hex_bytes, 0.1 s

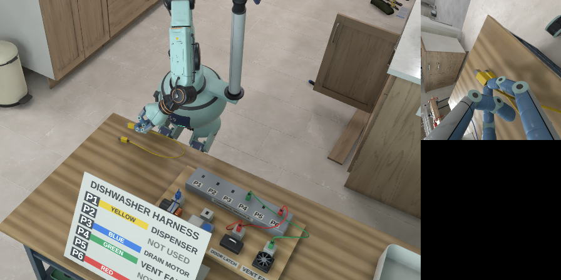R -171 1263 1247, -67 74 4, 70 65 -31, 13, tips 0 28 102, 7 -2 141, -7 -2 141. Base. Camera 1333, 6 72 69, 100 -9 0

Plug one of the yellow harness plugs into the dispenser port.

72983D70C781736963DA8800800800800800800800800800800800800
